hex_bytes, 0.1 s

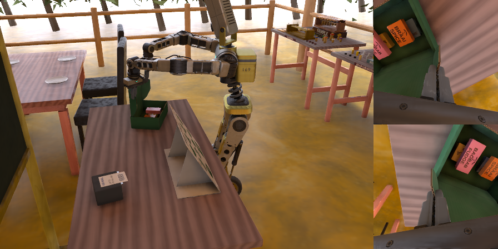R -279 689 2033, -14 99 -8, 48 0 -87, 2. L -319 688 1739, -11 99 11, -70 0 -72, 2. Base. Camera 906, -1 45 89, 100 2 0

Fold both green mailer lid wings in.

84087480E86F77E98EFFF84578A813797771675FFF800800800
